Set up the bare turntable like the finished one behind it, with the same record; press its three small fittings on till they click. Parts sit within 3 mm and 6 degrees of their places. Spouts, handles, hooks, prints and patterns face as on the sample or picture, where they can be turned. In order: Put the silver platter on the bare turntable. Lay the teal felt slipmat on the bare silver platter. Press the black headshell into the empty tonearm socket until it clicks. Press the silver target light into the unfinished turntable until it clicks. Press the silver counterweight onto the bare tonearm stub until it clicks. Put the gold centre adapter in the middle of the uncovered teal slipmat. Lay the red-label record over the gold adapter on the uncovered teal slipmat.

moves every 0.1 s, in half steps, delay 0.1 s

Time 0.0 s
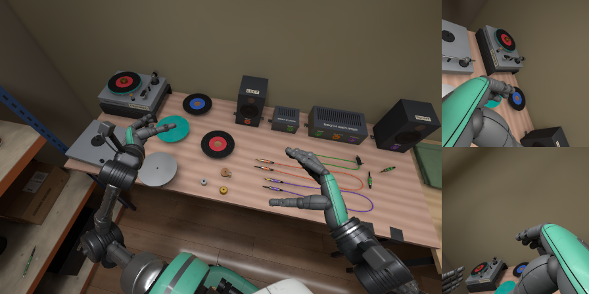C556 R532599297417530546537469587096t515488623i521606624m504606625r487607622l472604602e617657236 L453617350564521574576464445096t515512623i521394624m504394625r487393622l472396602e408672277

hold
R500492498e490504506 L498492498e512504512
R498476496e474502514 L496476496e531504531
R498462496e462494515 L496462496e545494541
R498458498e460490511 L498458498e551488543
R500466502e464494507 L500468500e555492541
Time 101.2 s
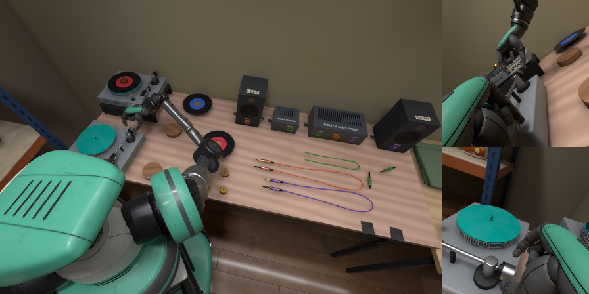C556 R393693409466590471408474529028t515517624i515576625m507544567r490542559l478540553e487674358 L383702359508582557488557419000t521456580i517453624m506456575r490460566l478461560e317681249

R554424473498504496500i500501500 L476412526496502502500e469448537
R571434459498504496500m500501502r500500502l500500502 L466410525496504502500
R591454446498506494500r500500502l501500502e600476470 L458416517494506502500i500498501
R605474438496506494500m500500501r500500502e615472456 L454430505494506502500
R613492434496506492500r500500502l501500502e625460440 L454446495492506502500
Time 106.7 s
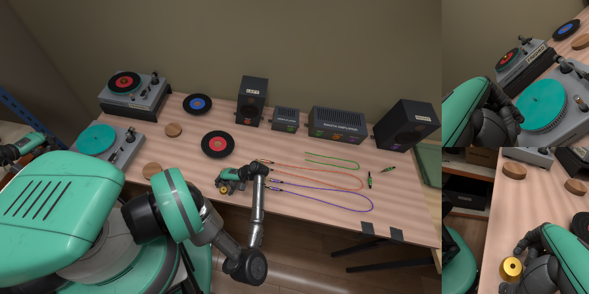C556 R503719339481594472416500554030t516516625i515577626m506544574r490540566l478539560e520680260 L336673364513594532463534414000t521456580i518452624m506456575r490460566l478461560e302649247

Rt499504500i500495500
Rt499505500i500494500
Rt500505500i500494500
Rt500505500i500494500
Rt500502500i500499500
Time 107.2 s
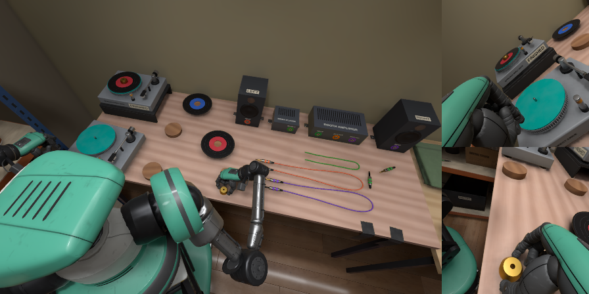C556 R503719339482594472416500554023t516519625i515570626m506543574r490540566l478539560e520679260 L336673364513594532463534414000t521456580i518452624m506456575r490460566l478461560e302649247

Rt499505499i500495499r500500499
Rt500510498i501491498m500500497r500500497l501500498
Rt500513497i501488497
Rt500511498i501490498m500500497r500500497l501500497
Rt500506499i501494499m500500497r500500497
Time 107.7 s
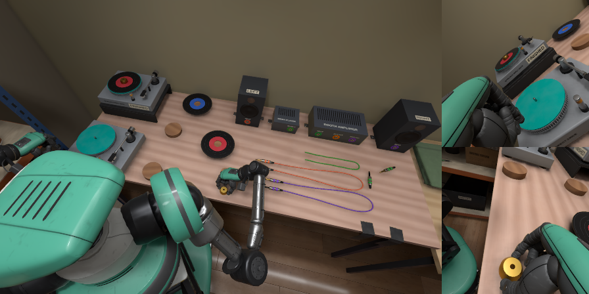C556 R503719339482594472416500554020t516521625i515568626m506544572r490540564l479539558e520679260 L336673364513594532463534414000t521456580i518452624m506456575r490460566l478461560e302649247

Rt500505499i501495499m500500497r500500497l500500498
R490492502500498500500m500500497l500500498
R478484508m500500497r500501498
R456472519500496500500l500501498
R436462529500494500500
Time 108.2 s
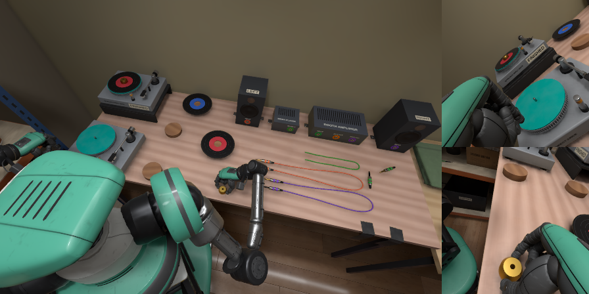C556 R501718339482594471415500553021t516520624i515568626m506544567r490540561l479539555e520680261 L336673364513594532463534414000t521456580i518452624m506456575r490460566l478461560e302649247

R417456541502490500500
R403454554502490502500
R393458558502490502500t500507499i500494498r500501499
R391462558502490502500t500508499i500493498m500501499
R387466552502488500500t500509499i501492498m500501498r500501498l500501499
